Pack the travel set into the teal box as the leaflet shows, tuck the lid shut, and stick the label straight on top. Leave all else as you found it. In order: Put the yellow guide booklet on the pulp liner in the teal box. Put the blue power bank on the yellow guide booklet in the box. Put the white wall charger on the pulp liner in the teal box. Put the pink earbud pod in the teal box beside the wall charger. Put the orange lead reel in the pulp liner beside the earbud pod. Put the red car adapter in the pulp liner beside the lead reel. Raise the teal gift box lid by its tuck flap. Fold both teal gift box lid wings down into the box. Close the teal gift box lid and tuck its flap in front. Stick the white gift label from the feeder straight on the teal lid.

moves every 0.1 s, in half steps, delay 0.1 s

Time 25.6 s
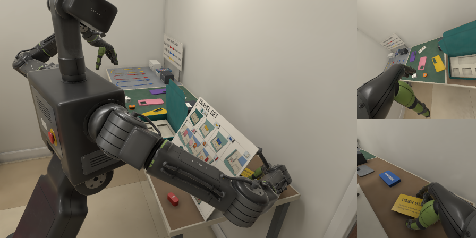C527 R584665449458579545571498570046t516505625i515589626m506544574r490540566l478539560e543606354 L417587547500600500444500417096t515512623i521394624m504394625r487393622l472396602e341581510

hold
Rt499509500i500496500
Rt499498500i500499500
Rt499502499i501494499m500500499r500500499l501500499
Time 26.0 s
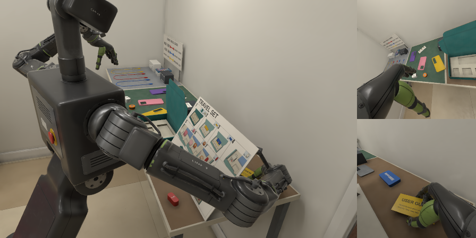C527 R584665449458579544571498570035t516512625i515580626m506544574r490540566l478539560e543606354 L417587547500600500444500417096t515512623i521394624m504394625r487393622l472396602e341581510

Rt499506499i501489499m500500497r500500497l501500497
Rt499510499i501488498
Rt499511499i500491499m500500497r500500497
Rt500515499i501490499m500500497r500500497l501500498
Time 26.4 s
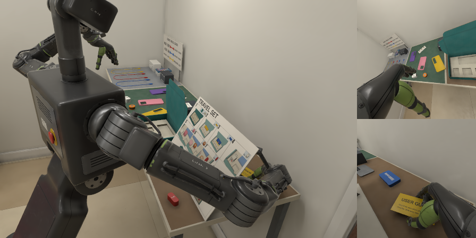C527 R584665449458579545571498570030t516513624i516573625m506544571r490540563l479539557e543606354 L417587547500600500444500417096t515512623i521394624m504394625r487393622l472396602e341581510

Rt499510499m500500497l501501498
Rt499507500i500495500m500500497r500500497l500501498
Rt500504500i500496500m500500497r500500497l500500498
Rt500503500i500498500r500500499l500500499
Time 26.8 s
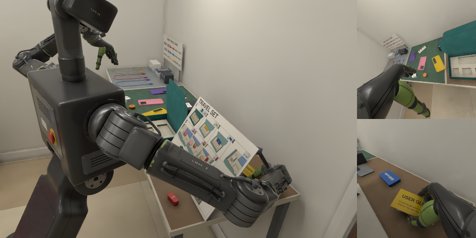C527 R584665449458579545571498570027t516516624i516573625m506544568r490540561l479540555e543606354 L417587547500600500444500417096t515512623i521394624m504394625r487393622l472396602e341581510

Rt500501500i501498500m500500501r500500501
Rt500499500i501500500m500500502l500500501
Rt500497500i501502500
Rt500495500i500504500
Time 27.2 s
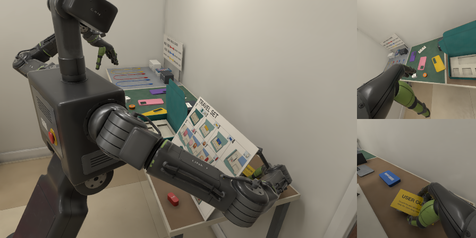C527 R584665449458579545571498570030t517514624i516575625m506544568r490540561l479540554e543606354 L417587547500600500444500417096t515512623i521394624m504394625r487393622l472396602e341581510

Rt499484500i500518500m500500503r500500502l500500502
Rt498483499i499517500m500500504r500501504l501499504
Rt497484499i499511500m500500505
Rt498491499r500500502
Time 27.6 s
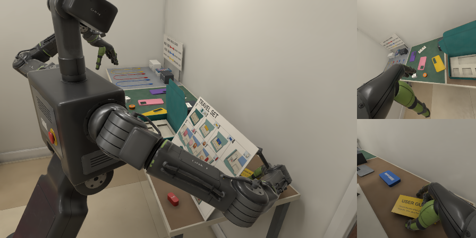C527 R584665449458579545571498570053t516499624i516591626m506544571r490540563l479539557e543606354 L417587547500600500444500417096t515512623i521394624m504394625r487393622l472396602e341581510

Rr500500502l500500501
Rt500501500m500500501l500500501
Rt500506501
Rt500507501
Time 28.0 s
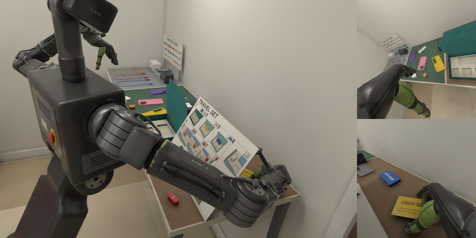C527 R584665449458579545571498570058t515495624i515592626m506544574r491540566l479539559e543606354 L417587547500600500444500417096t515512623i521394624m504394625r487393622l472396602e341581510

Rt500506501
Rt500505500
hold
Rt499503500
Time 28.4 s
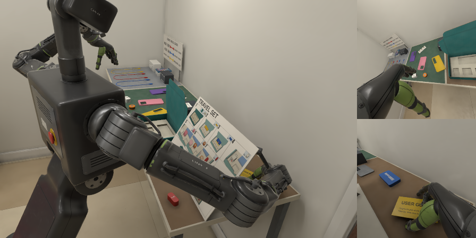C527 R584665449458579545571498570052t516501624i515592626m506544574r490540566l479539559e543606354 L417587547500600500444500417096t515512623i521394624m504394625r487393622l472396602e341581510

hold
Rt499501500
hold
R499494498
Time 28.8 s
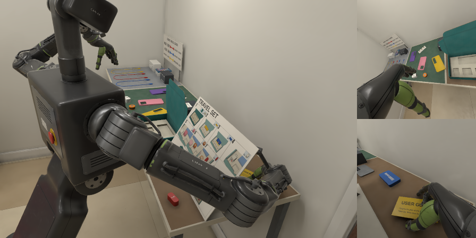C527 R584665449458579545571498570051t516501624i515592626m506544574r490540566l479539559e543606354 L417587547500600500444500417096t515512623i521394624m504394625r487393622l472396602e341581510

R499470498t499500500
R499446498t499501500
R499440498
R498448499t500501500
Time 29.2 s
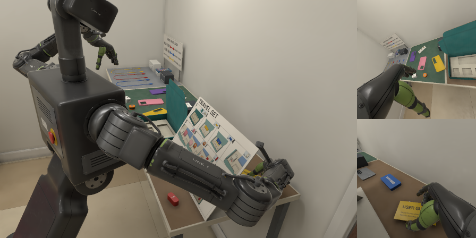C527 R584656449458579545571498570050t514502624i515592626m506544574r490540566l479539559e544601351 L417587547500600500444500417096t515512623i521394624m504394625r487393622l472396602e341581510

R498470499t501500500
hold
hold
R499506498497494497500t500501500
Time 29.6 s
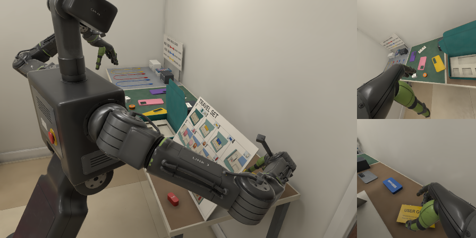C527 R584653449458579545571498570050t515502624i515592626m506544574r490540566l479539559e544600350 L417587547500600500444500417096t515512623i521394624m504394625r487393622l472396602e341581510

R499514496494488493500t500506500i500496500m500500499r500500499
R499520496491484490500t500501500i500501500m500500501r499500500
R499524496491482488500t500505500i500496500m500500499
R499526496491486490500t499500500i500501500m500500501r500500501
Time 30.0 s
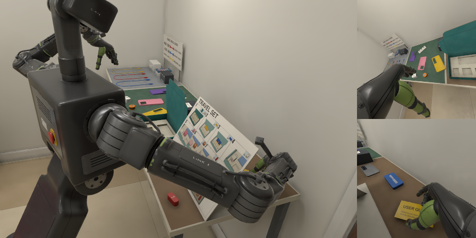C527 R584658448459584535563498578047t515505624i515590626m506544574r490540566l479539559e544601354 L417587547500600500444500417096t515512623i521394624m504394625r487393622l472396602e341581510

R499528496494490493500t500505500i500496500m500500499r501500500
R499526496t500498500i500500499m500500501r500500501
R499522496
R498512499t500497500i500501500
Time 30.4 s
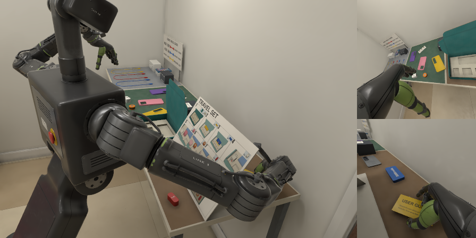C527 R584664448460586531559498581045t515506624i515588625m506543575r490540566l479539559e544604356 L417587547500600500444500417096t515512623i521394624m504394625r487393622l472396602e341581510

hold
R499498498499500498500
Rt500505500i500493500
Rt500501500i500498500m500500499r500500499
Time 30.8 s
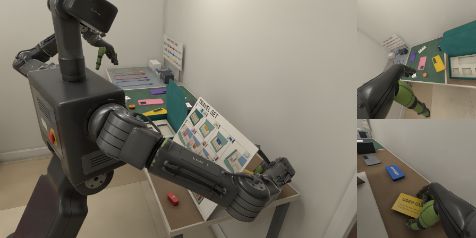C527 R584664448461587531559498581046t515505624i515589625m506544575r490540567l479539559e544604356 L417587547500600500444500417096t515512623i521394624m504394625r487393622l472396602e341581510

Rt500506500i500494500m500500498r500500498l500500499
Rt500508500i500495500m500500499r500500499l500500501
Rt500504500i500495500l500500501
Rt500503500i500495500m500500501r500500501l500500501
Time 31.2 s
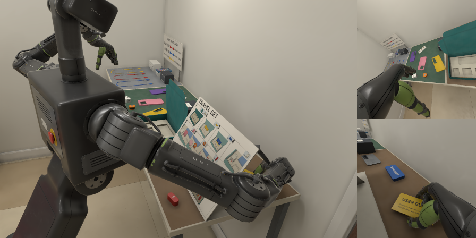C527 R584664448461587531559498581036t515511625i515581626m506544574r490540566l479539560e544604356 L417587547500600500444500417096t515512623i521394624m504394625r487393622l472396602e341581510

Rt500501500i500496500
Rt501506499i501493499m500500498r500500498l500500498
Rt501512499i501489499m500500497r500500497l501500497
Ri501490499m500500497
Rt500513499i501488499m500500497r500500497l501501497
Rm500500497r500500497
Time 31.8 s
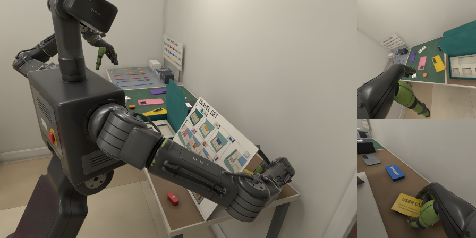C527 R584664448461587531559498581034t515512624i515580625m506544571r490540563l479539557e544604356 L417587547500600500444500417096t515512623i521394624m504394625r487393622l472396602e341581510

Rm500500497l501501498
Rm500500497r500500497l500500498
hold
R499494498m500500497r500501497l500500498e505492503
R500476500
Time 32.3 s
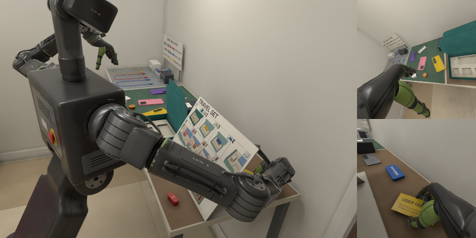C527 R584664448461587531559498581034t515512624i515579625m506544567r490540559l479540554e544603356 L417587547500600500444500417096t515512623i521394624m504394625r487393622l472396602e341581510

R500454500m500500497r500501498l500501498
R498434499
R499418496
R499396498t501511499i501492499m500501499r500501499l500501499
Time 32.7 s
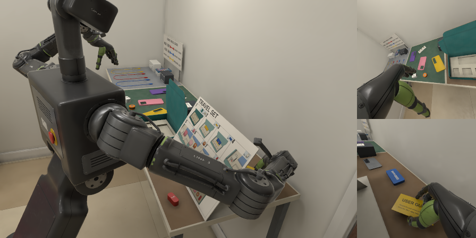C527 R584653448461587531559498580021t515521624i516570625m506544564r490541557l478541552e545597353 L417587547500600500444500417096t515512623i521394624m504394625r487393622l472396602e341581510

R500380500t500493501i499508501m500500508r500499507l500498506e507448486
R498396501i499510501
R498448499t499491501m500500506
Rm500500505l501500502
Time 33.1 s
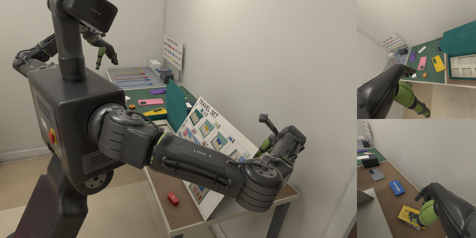C527 R584632448461587531559498580026t515518624i515576625m506543570r490540563l478539557e546589350 L417587547500600500444500417096t515512623i521394624m504394625r487393622l472396602e341581510

Rr500500502l501500502
R499504498t500493500i500507500
R500518500t500486500i500514500r500500502
R502534501
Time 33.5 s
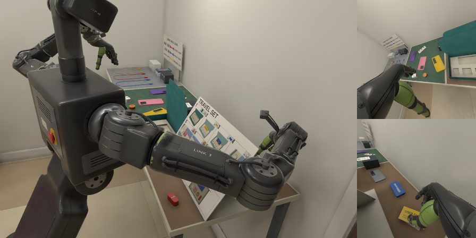C527 R585633448461587531559498581034t515513625i515581625m506543574r490540565l479539559e546590351 L417587547500600500444500417096t515512623i521394624m504394625r487393622l472396602e341581510

R502542501
R503542503
R503542503
R502542501
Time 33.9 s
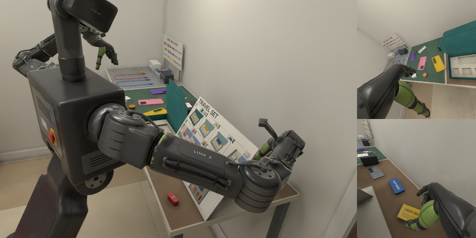C527 R585642449461587531559498581050t515502625i515591625m506543574r490540566l479539559e546594353 L417587547500600500444500417096t515512623i521394624m504394625r487393622l472396602e341581510

R502540501500502500500
R503540503
R503540503
R501538502i500498500
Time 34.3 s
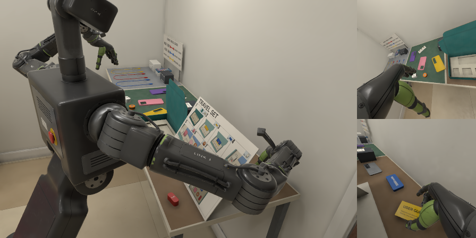C527 R586650450461587531560498580050t515502625i515591625m506543574r490540566l479539559e546598355 L417587547500600500444500417096t515512623i521394624m504394625r487393622l472396602e341581510

R500536500t500505500i500493500m500500499r500500499l500500499
R500532500t500500499i500499500m500501500r499500500l500501500
R499528498t500505500i500495500m500500499r500500499
R499524498t500501500i500502500m500500501r500500501l500500501e501508510
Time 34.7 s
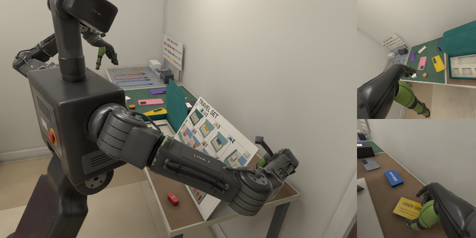C527 R587660450461587531560498580046t515504624i515587625m506544574r490540566l479539559e545603358 L417587547500600500444500417096t515512623i521394624m504394625r487393622l472396602e341581510

R498526499t500501500e498508509
R499522498t500499500e498510509
hold
hold
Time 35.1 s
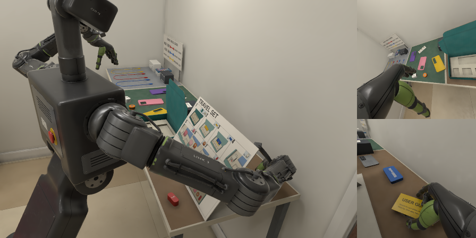C527 R587665450461587531560498580046t515505624i515588625m506544575r490540566l479539560e545604360 L417587547500600500444500417096t515512623i521394624m504394625r487393622l472396602e341581510

Rt500502500i500497500
Rt500507500i500493500
R499498498t500505500i500495500m500500499r500500499l500500499
Rt500504500i500495500r500501500l501500500
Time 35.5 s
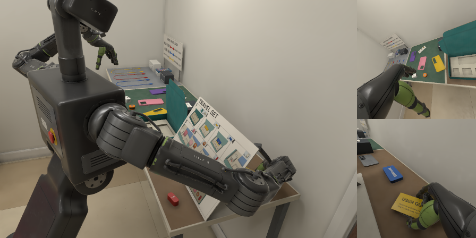C527 R587665450461587531560498580040t515509624i515584625m506544575r490540566l479539560e545604360 L417587547500600500444500417096t515512623i521394624m504394625r487393622l472396602e341581510

Rt500504500i500495500
Ri500495500
Rt500499500i500499500m500500501
Rt500503500i500496500m500500499r500500499l500500499
Rt501508499i501492499m500500497r500500497l500500497
hold
Rt501510499i501491499m500500497r500500497l501500497
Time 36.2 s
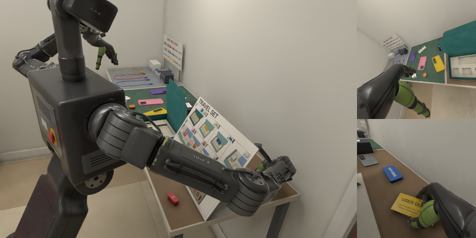C527 R587665450461587531560498580035t515511624i515579625m506544571r490541564l479539557e545604360 L417587547500600500444500417096t515512623i521394624m504394625r487393622l472396602e341581510

Rm500500497r500500497l501500497
Rt500510500m500500497
Rm500500497r500500497l500500498
Rm500500497r500500497l500500498
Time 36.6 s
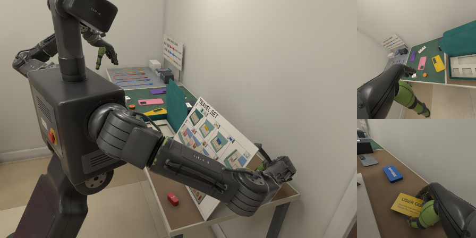C527 R587665450461587531560498580034t515512624i516579625m506544568r491540561l479539555e545604360 L417587547500600500444500417096t515512623i521394624m504394625r487393622l472396602e341581510

hold
R499494498m500500497r499501497l500501498
R499488498
R499482498
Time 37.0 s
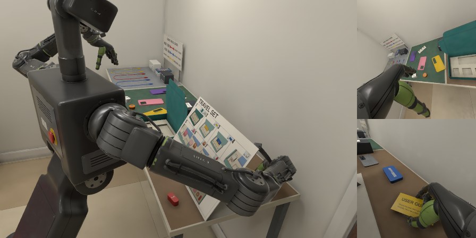C527 R587664450461587531560498580034t515512625i516579625m506544564r490541557l479540552e545604359 L417587547500600500444500417096t515512623i521394624m504394625r487393622l472396602e341581510

R499482498m500501498r500501499l500501499
R498482499
R498482499
R499488498r500501499l500501499
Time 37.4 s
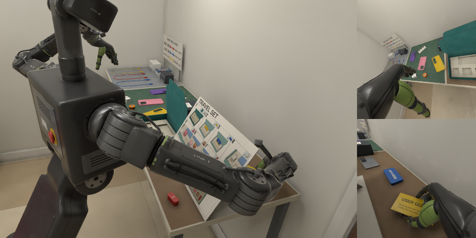C527 R587660450461587531560498580035t515512625i516579625m506545563r490542557l478541551e545602358 L417587547500600500444500417096t515512623i521394624m504394625r487393622l472396602e341581510

R499494498
hold
hold
R499476498
R499456498
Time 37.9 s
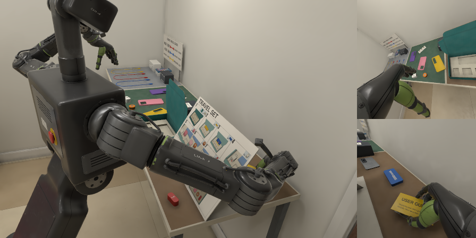C527 R587659450461587531560498580035t515512625i516579625m506545563r490542556l478542550e545601358 L417587547500600500444500417096t515512623i521394624m504394625r487393622l472396602e341581510

R499440498
R498432499
R500418500
R499406498e508458490
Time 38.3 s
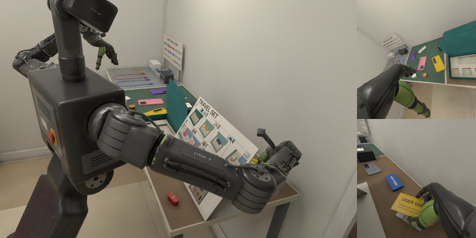C527 R587646450461587531560498580035t515512625i516579625m506545563r490542556l478542550e546595355 L417587547500600500444500417096t515512623i521394624m504394625r487393622l472396602e341581510

R499396498e509454494
R499394498501500502500e505458495
R498396501e504464501
R498396499e505464505
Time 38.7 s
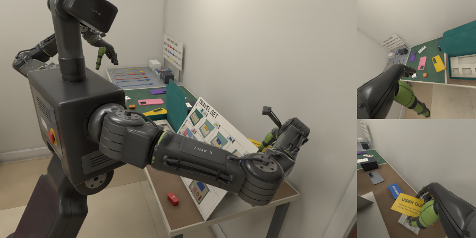C527 R587624450461587531560498580035t515512625i516579625m506545563r490542556l478542550e548586354 L417587547500600500444500417096t515512623i521394624m504394625r487393622l472396602e341581510

R499394498e503460505
R501396498
R500404500
R494422502
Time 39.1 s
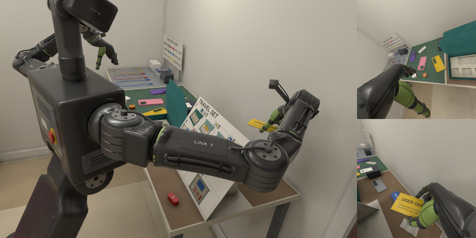C527 R587601450461587531560498580035t515512625i516579625m506545563r490542556l478542550e549577356 L417587547500600500444500417096t515512623i521394624m504394625r487393622l472396602e341581510

R475452508
R455484518
R436498525
R419500531
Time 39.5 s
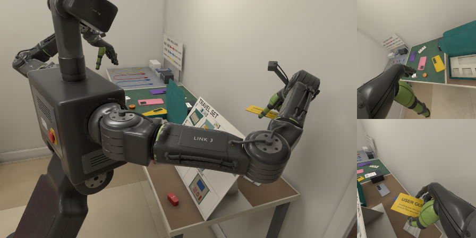C527 R580593453461587531560499580035t515512625i516579625m506545563r490542556l478542550e548576355 L417587547500600500444500417096t515512623i521394624m504394625r487393622l472396602e341581510

R411498538e499494498
R405498541e501488504
R403496540
R403498540
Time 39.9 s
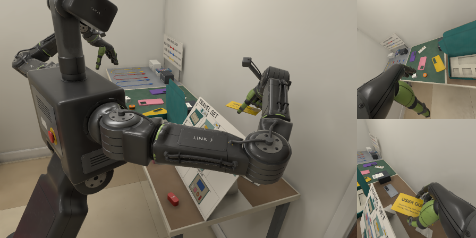C527 R560593462461587531560499580035t515512625i516579625m506545563r490542556l478542550e549574355 L417587547500600500444500417096t515512623i521394624m504394625r487393622l472396602e341581510

R407498539
R407498539
R403498540e505482542
R405498539t502509499i500491499r500501500
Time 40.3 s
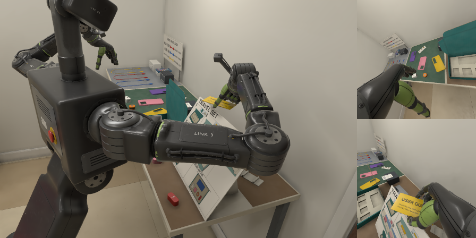C527 R539593471461587531560499580035t515512625i516579625m506545563r490542556l478542550e550572363 L417587547500600500444500417096t515512623i521394624m504394625r487393622l472396602e341581510

R404496537
R407496539
R405498539
R405498539
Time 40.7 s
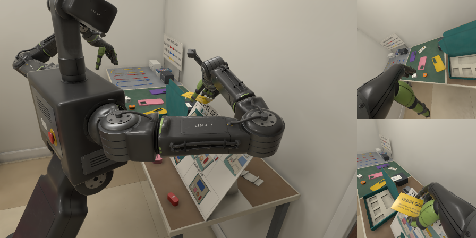C527 R518593480461587531560499580035t516512624i515579625m506545563r490543556l478542550e550569377 L416587547500600500444500417096t515512623i521394624m504394625r487393622l472396602e341581510

R407500539t499509499
R411506540502502499500e484484583
R425528546502508499500e479492586
R445552551502516499500
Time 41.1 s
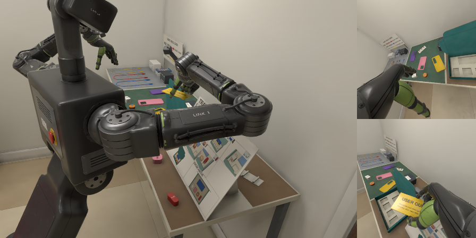C527 R498595490461587532561498579035t516512624i515579625m506545562r490543556l478542550e547566395 L416587548500600500444500417096t515512623i521394624m504394625r487393622l472396602e341581510

R466570552500520500500
R478578551502522499500
R485582552502524499500
R485584552501526498500e463544574
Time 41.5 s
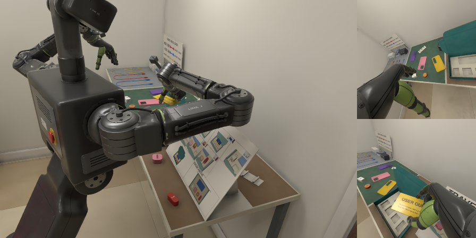C527 R491611502467586538572498569035t515512624i515579625m506545562r490543556l478542550e541575411 L416587548500600500444500417096t515512623i521394624m504394625r487393622l472396602e342581510

R485584552501526498500e456542569
R483584552501524498500
R483584552501524498500
R485582554501524498500
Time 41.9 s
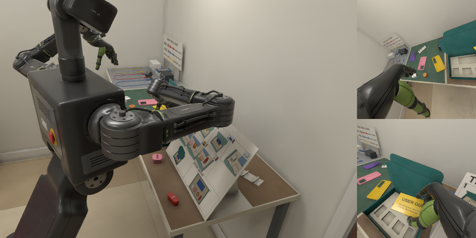C527 R488630515475587543584496555035t515512624i515579625m506545562r490543556l478542550e530586426 L416587548500600500444500417096t515512623i521394624m504394625r487393622l472396602e342581510

R487582553501524498500e430580549
R488582549502524499500e425598536
R495580536500518500500e432596518
R504574522499512498500e443584504
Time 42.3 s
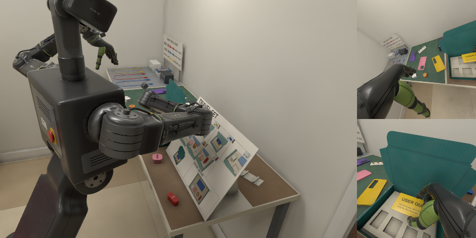C527 R485648527484587547592496539035t515512624i515579625m506545562r490543556l478542550e516604433 L416587548500600500444500417096t515512623i521394624m504394625r487393622l472396602e342581510

R511556510e465560493
R513540501e481536492
R510520497
R503506497
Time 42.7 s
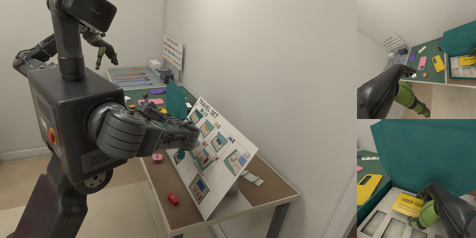C527 R487660530486587548593495536035t515512624i515579625m506545562r490543556l478542550e511613432 L416587547500600500444500417096t515512623i521394624m504394625r487393622l472396602e342581510

hold
hold
R504496501
R509496504502500499500
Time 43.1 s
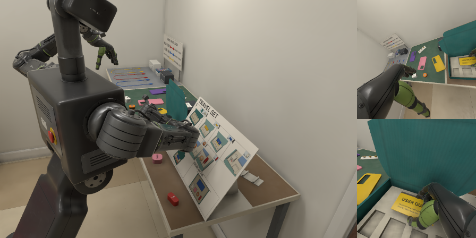C527 R487660530486587548593495536035t515512624i515579625m506545562r490543556l478542550e511613432 L416587548500600500444500417096t515512623i521394624m504394625r487393622l472396602e341581510

R511496503
R511496503t499509499
R509498504
R507500502502498499500
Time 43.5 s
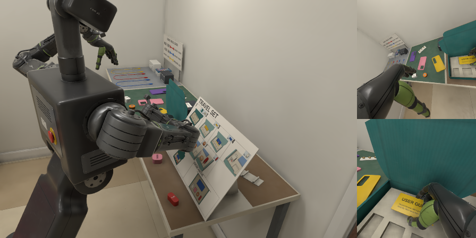C527 R490660531486586548593494536035t515512624i515579625m506545562r490543556l478542550e511613432 L416587548500600500444500417096t515512623i521394624m504394625r487393622l472396602e341581510

hold
hold
hold
hold
hold
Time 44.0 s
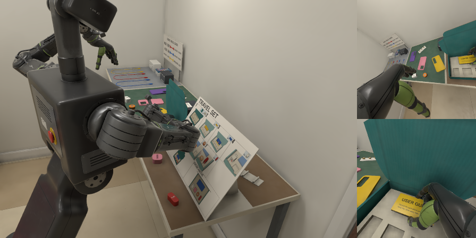C527 R490660532486586549593494537035t514512624i515579625m506545562r490543556l478542550e511613431 L416587548500600500444500417096t515512623i521394624m504394625r487393622l472396602e341581510

R501498496
hold
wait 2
R499498498501502504500
R500500500502504506500
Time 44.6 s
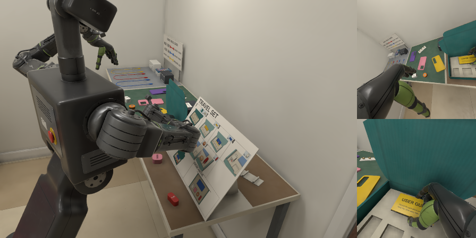C527 R491660532485586549593495536035t514512624i515579625m506545562r490543556l478542550e511613431 L416587548500600500444500417096t515512623i521394624m504394625r487393622l472396602e341581510

R502500499502502506500
hold
R501498498500500500500
hold
